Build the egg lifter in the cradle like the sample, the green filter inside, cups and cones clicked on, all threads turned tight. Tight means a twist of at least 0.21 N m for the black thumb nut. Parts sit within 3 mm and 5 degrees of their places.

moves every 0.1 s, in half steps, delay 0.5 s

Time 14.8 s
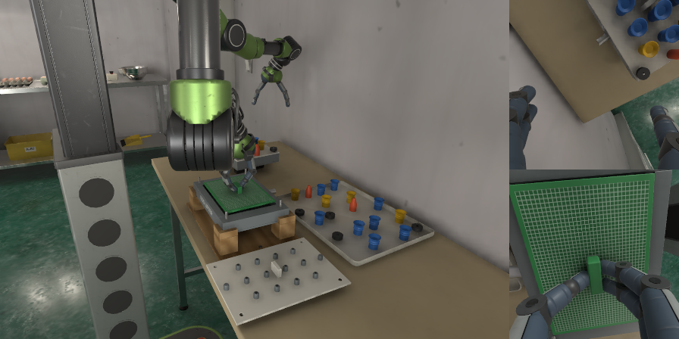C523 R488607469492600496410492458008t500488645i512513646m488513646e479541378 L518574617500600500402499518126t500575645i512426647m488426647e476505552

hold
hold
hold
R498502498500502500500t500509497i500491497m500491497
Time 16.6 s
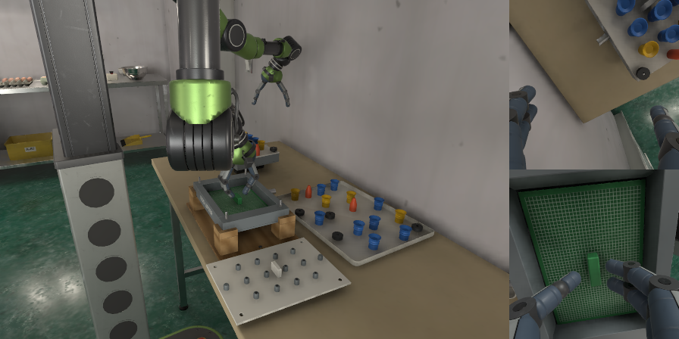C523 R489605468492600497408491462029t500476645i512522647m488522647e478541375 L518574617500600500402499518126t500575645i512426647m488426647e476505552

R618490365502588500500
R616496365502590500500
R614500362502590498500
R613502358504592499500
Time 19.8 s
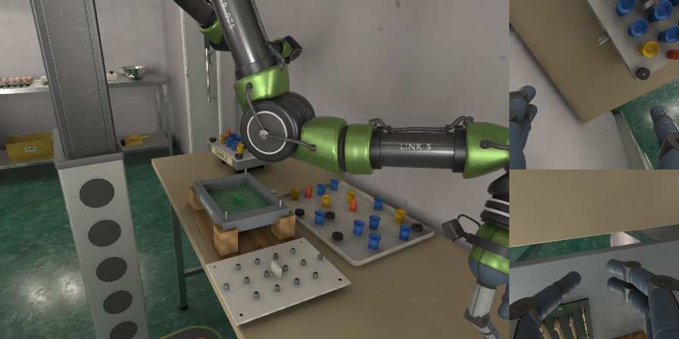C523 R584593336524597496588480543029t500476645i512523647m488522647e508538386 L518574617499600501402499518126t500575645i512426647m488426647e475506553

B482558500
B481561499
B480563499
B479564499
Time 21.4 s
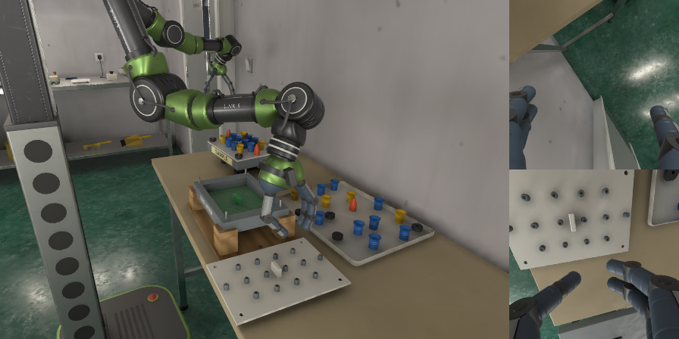C523 R517592397524597495588480543029t500476645i512523647m488522647e441538447 L452574679500600500402500518126t500575645i512426647m488426647e409505614

hold
hold
hold
hold
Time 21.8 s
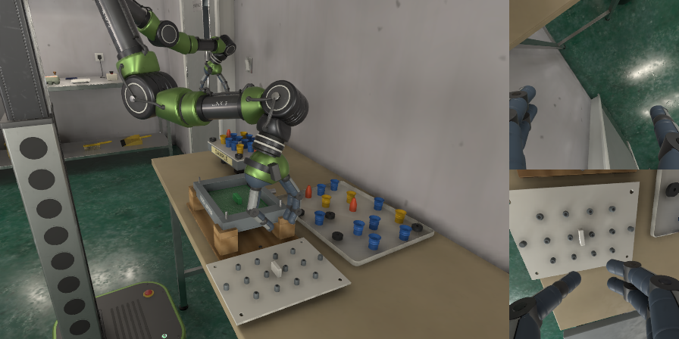C523 R514592400524597495588480543029t500476645i512523647m488522647e439537450 L449574682500600500402500518126t500575645i512426647m488426647e407505617

hold
hold
hold
R502512502506500511500t500504500i500495500m500494500
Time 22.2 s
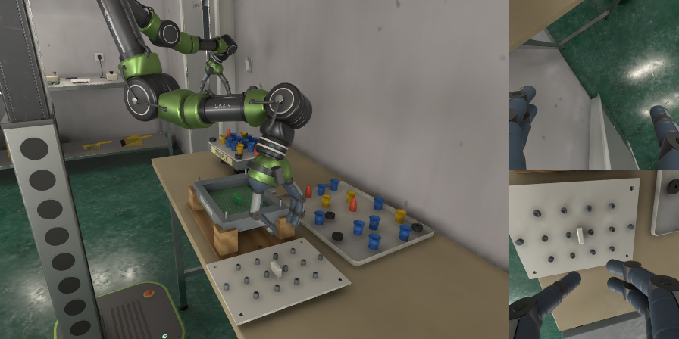C523 R514592400524597496588480543029t500476645i512523647m488522647e439538450 L449574681499600500402499518126t500575645i512426647m488426647e406506617

R501528508513498521500
R502562511516498523500t500505500i500495500
R502592511515498521500t500504500i500496500m500497500
R501598506510500514500t500504499i500496499m500496499
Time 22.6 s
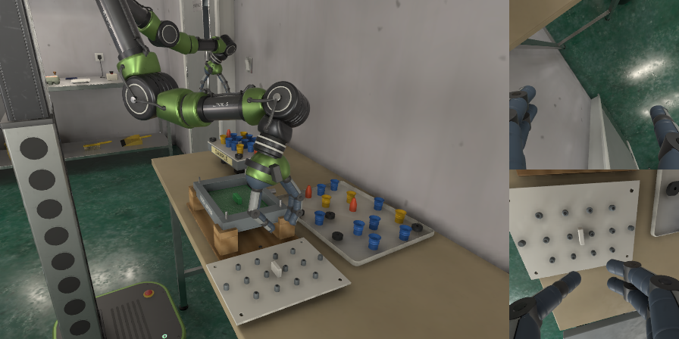C523 R514592400524597496588480543029t500476645i512523647m488522647e439538450 L449574682499600500402499518126t500575645i512426647m488426647e406506617

R499582504t500502500i500498500m500499500
R498552502502500502500t500506498i500495498m500495498
Rt500500501i500500501m500501500
Ri500501500
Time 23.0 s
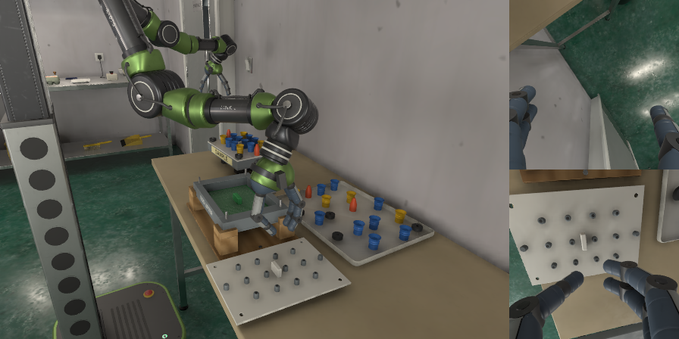C523 R514599401515599502590486542020t500481645i512518647m488517647e446534446 L449574682499600500402499518126t500575645i512426647m488426647e406506617

Rt500498501i500502501m500502501
hold
hold
R493516505
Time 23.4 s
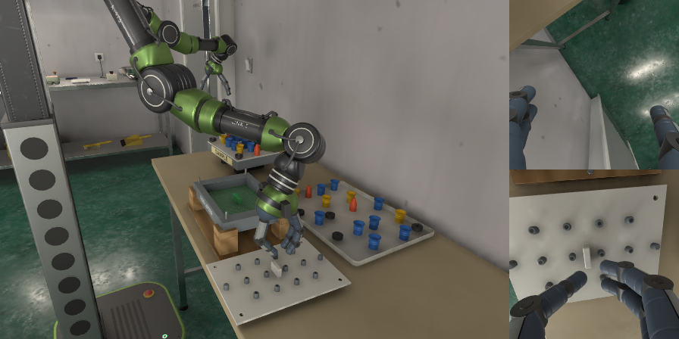C523 R514612402510599505590489542011t500486644i512514646m488513646e450531444 L449574681499600500402499518126t500575645i512426647m488426647e406506617

R490536508
R490552508
R493552505
R495538503
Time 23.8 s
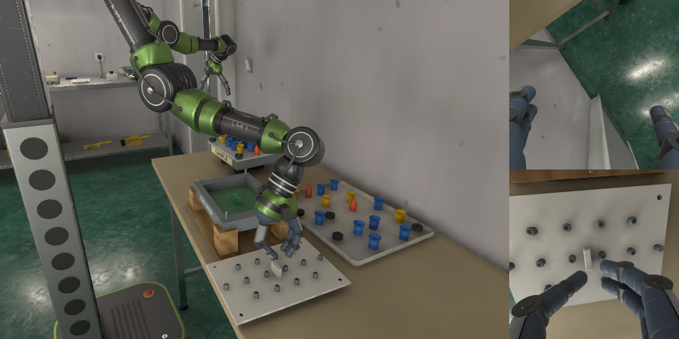C523 R514612402510599505590489542015t500484645i512515647m488515647e450531444 L449574682499600500402499518126t500575645i512426647m488426647e406506617

hold
hold
hold
hold
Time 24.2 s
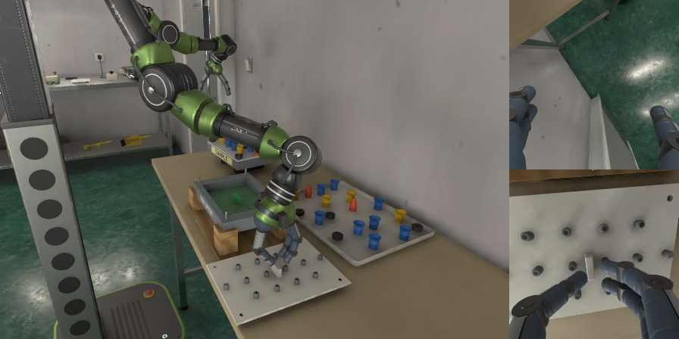C523 R513620403510599505590489542015t500484645i512516647m488515647e451531444 L449574681499600500402499518126t500575645i512426647m488426647e406506617

Rt500504500i500496500m500496500
Ri500495500m500495500
Rt500502500i500495500m500495500
Rt500498500i500495500m500495500
R498498500i500494500m500494500
Rt500506498i500496498m500496498
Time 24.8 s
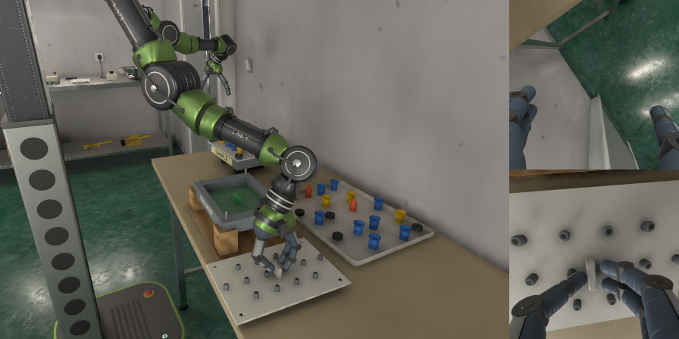C523 R513622403510599505590489542015t500484645i512515647m488515647e452530444 L449574681499600500402499518126t500575645i512426647m488426647e406506617

Rt500519492i500489494m500489494
Rt500529485i500482490m500482490
R498498500t500530482i500478488m500478488
R498494500t500528483
R498474500t500527484m500477488
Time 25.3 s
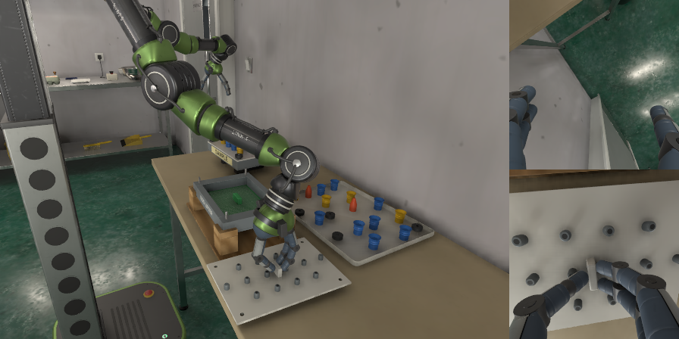C523 R513622403510599505590489542008t500484646i512509647m488509647e452530444 L449574681499600500402499518126t500575645i512426647m488426647e406506617

R498448500
R498408500498500498500i500477488
R495376505497496495500
R488356522494486491500
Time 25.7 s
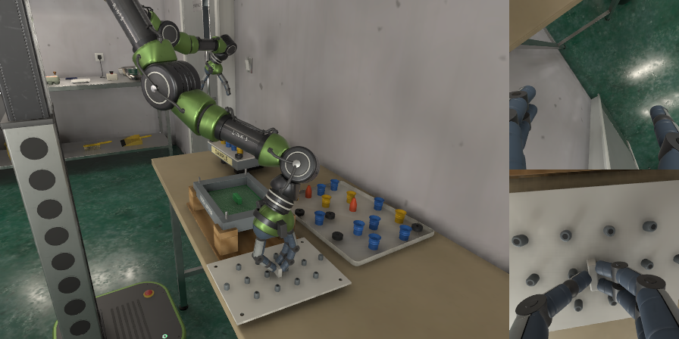C523 R513622403510599505590489542004t500489644i512509646m488509646e452530443 L449574681499600500402499518126t500575645i512426647m488426647e406506617

R477360547494470491500
R465396583496446497500
R455438612499424504500
R447474633502410511500
